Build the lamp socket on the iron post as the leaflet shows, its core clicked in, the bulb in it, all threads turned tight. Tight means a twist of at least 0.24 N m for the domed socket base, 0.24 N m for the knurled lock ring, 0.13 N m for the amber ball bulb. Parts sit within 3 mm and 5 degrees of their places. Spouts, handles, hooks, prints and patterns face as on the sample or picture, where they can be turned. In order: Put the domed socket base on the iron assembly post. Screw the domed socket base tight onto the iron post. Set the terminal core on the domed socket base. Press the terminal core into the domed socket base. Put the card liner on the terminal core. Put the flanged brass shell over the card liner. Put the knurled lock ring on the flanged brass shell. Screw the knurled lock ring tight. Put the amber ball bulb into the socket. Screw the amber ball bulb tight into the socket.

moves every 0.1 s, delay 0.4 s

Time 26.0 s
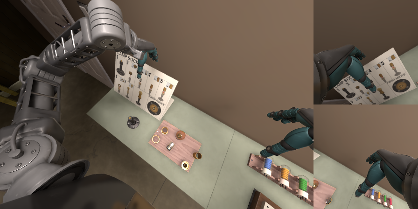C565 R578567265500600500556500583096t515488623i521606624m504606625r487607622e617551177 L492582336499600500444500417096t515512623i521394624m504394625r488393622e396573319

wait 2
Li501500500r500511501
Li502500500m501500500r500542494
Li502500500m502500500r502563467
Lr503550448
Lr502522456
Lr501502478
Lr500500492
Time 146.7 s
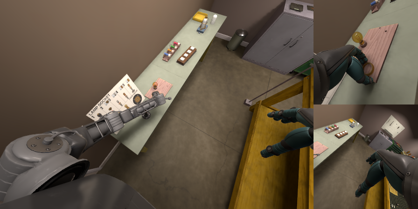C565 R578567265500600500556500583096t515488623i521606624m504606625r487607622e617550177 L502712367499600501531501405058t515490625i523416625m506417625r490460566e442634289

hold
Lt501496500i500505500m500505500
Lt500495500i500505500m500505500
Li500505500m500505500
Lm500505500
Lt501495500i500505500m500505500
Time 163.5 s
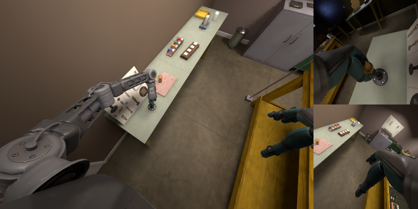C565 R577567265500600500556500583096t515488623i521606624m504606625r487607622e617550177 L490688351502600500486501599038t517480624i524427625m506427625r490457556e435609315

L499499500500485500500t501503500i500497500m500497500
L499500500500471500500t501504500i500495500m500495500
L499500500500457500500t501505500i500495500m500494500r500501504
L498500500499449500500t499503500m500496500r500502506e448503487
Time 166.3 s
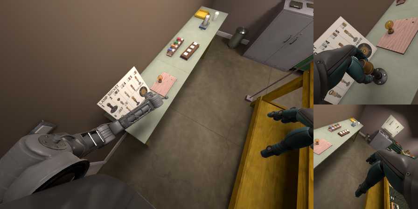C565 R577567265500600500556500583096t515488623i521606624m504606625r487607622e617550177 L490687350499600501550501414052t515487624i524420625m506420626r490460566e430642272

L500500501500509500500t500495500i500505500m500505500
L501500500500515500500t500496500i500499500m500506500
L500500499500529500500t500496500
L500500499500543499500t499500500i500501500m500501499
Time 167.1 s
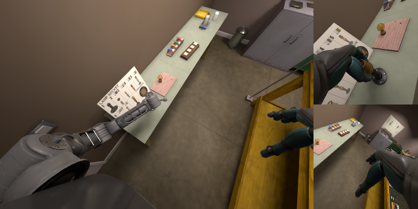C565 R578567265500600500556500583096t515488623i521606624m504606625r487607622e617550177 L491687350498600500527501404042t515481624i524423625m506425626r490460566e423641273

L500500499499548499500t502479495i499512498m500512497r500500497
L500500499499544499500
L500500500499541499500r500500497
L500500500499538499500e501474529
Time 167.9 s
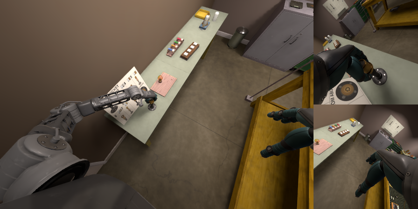C565 R577567265500600501556500583096t515488623i521606624m504606625r487607622e617550177 L490688350499600501410500456038t515479624i524425625m506426625r490460560e394616295

L500500499499547499500
L501500499500551500500r500499499
L501500500501552500500t501483496i498510498m500510497
L501500499500552500500t502485497i499509499
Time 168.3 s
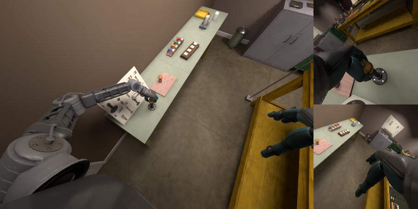C565 R578567265500600500556500583096t515488623i521606624m504606625r487607622e617550177 L490688350500600501400500509038t516479624i524425625m506426625r490458557e399612303

L501500499500552500500t502482496i499510498e554489516
L501500500500548500500t502480495m500511497
L500500500500530500500t501478495i498510498
hold
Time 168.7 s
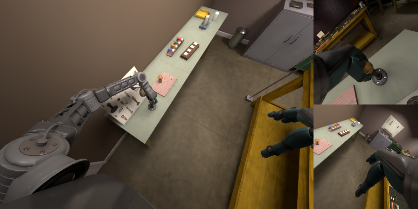C565 R577567265500600500556500583096t515488623i521606624m504606625r487607622e617550177 L490688351501600500437500577038t515479624i524425625m506426626r490457556e422613311

hold
Lt500485497i499507499m500507498
Lt500489498i500505499m500505498
L499500500500498500500t500497500i500502500m500502500
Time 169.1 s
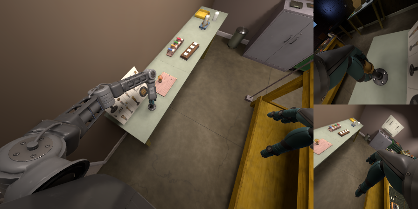C565 R578567265500600500556500583096t515488623i521606624m504606625r487607622e617550177 L490688351501600499485501599038t516480624i524426625m506427625r490457556e435610315

L499500500500495500500t500501500i500499500m500499500
L499500500500491500500t500503500i500497500m500497500
L500500500500484501500t500505500i500495500m500494500r500500501
L500501500500469501500t500505500i500495500m500494500r500502505e469504495
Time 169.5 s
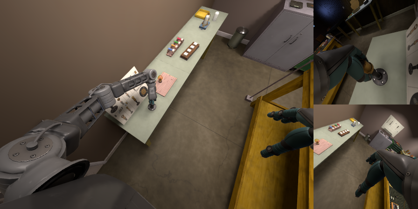C565 R577567265500600500556500583096t515488623i521606624m504606625r487607622e617550177 L490688351501600499486501599039t516480624i524425625m506426626r490457556e436610315

L499500500500456500500i500498500m500497500r500501505
L497500500500449500500t500501500r500501505
L499499499500448499500r500501505
L500499499500448499500r500501505e449497483
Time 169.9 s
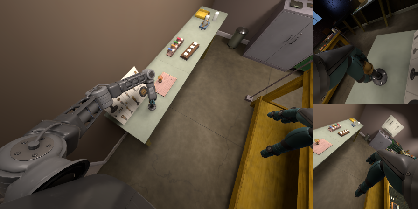C565 R578567265500600500556500583096t515488623i521606624m504606625r487607622e617550177 L490688351500600500467500595048t515484624i524421626m506422626r490457556e432611314

L500500500500448500500
L500500500500452500500
L501500498500457499500e473500483
L501499498500460499500e481514475
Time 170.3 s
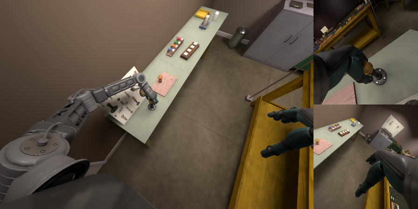C565 R578567265500600500556500583096t515488623i521606624m504606625r487607622e617550177 L490688350500600501413500550052t515486624i524420626m506420626r490459563e412613308

L500500498500460499500e490526468
L500501498500460500500
L500501499500457501500e506532466
L501500500500454501500
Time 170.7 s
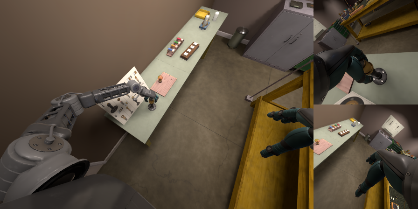C565 R577567265500600501556500583096t515488623i521606624m504606625r487607622e617551177 L489688350500600501401500485051t515486624i524420626m506420626r490460566e397611302

L501501499500451500500
L500500500501449501500
L501500500500447501500
L502500500500447501500
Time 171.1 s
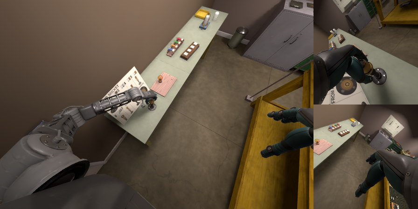C565 R577567265500600500556500583096t515488623i521606624m504606625r487607622e617550177 L490688349500600500426500432051t515486624i524420626m506420626r490460566e395622289

L502501500500448502500
L502500499499449502500e557509496
L503500498499463501500
L502499500500483501500
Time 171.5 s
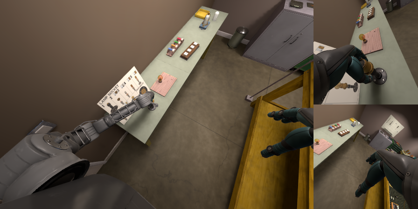C565 R578567265500600500556500583096t515488623i521606624m504606625r487607622e617550177 L490688350500600500500500400051t515486624i524420626m506420626r490460566e415640272

hold
L501501499500500501500
hold
Lt500498500i500503500m500503500
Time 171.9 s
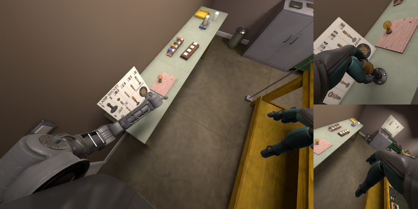C565 R578567265500600500556500583096t515488623i521606624m504606625r487607622e617550177 L491688350500600500550500414051t515486624i524420626m506420626r490460566e432643270

L500500500500502500500t500495500i500505500m500506500
L500500501500504500500i500505500
L500500500500507500500t500495500i500501500m500506500
L501500499500512500500t500496500i500499500m500501500
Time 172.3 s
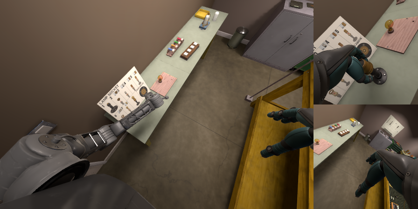C565 R577567265500600500556500583096t515488623i521606624m504606625r487607622e617550177 L491688350499600500551501414051t515486624i524420626m506420626r490460566e432643270

L500500499500525500500t499496500m500500499e470496505
L500500500500540499500t499499500i500502500m500503499
L499500500500549499500t501492498i500506499m500509498r500500499
L500499500500551499500t501484496i499510498m500512497r500500497e446477520
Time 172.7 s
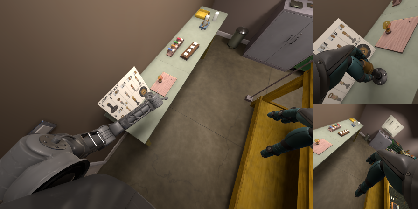C565 R577567265500600500556500583096t515488623i521606624m504606625r487607622e617550177 L491688350499600500544501410042t516481625i524423626m506425626r490460566e431642271

L500499500500552499500t502479495i499511498m500513496
L500499500500552499500r500500497
L501499500500549499500t501480495i499511498m500513496r500500497
L501499500499545499500
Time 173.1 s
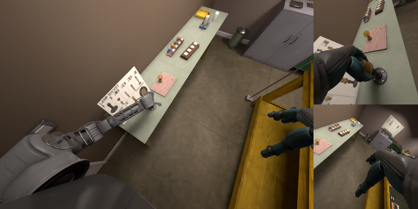C565 R577567265500600500556500583096t515488623i521606624m504606625r487607622e617550177 L491688350499600501487501401039t516479624i524424625m506425626r490460565e414639274

L500499500499542499500i499510498r500500497
L500499500499540499500t501486497i499507499m500510497
L500499500499538499500r500499497
L500499500499538499500
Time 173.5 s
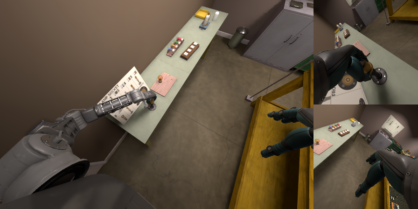C565 R577567265500600501556500583096t515488623i521606624m504606625r487607622e617550177 L490688350499600501420500440038t515479624i524425625m506426625r490459561e395621290

L501499500500541499500t501484496r500499498
L501499500500544499500t501481496i499509499m501512497r500499499
L501499500500547499500t501479495i499511498
L501500500500550500500m500513496r500499499
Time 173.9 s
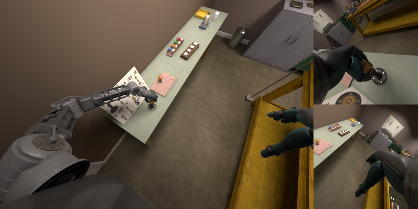C565 R578567265500600500556500583096t515488623i521606624m504606625r487607622e617550177 L490688350500600501400500492038t516479624i524425625m505426625r490459557e397614300

L501500500500552500500
L501500499500553500500t501486497i498506499m500509497
L501500499500553500500t501483496i498507498m500510497e553487518
L501500499500549500500t501481496i499509499m500511497
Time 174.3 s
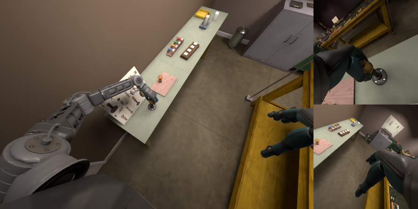C565 R577567265500600500556500583096t515488623i521606624m504606625r487607622e617550177 L490689351501600501412500547038t516479624i524426625m506426626r490458556e406615305

L500499500500531500500t501478495
L500499500500512501500
Li498509498
Lt499485497i499506499m501508498
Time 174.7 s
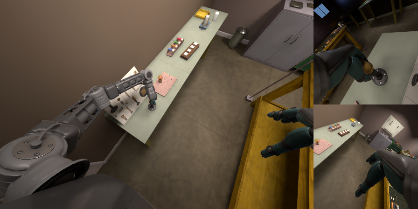C565 R577567265500600500556500583096t515488623i521606624m504606625r487607622e617550177 L490689351501600500475501597038t516480624i524426625m506427625r490457556e433611314

Lt499489498i499505499m501506498
L500500500500498500500t500496500i500502500m500502500
L500500500500496500500t500501500i500499500m499499500
L499500500500491500500t500503500i500497500m499497500
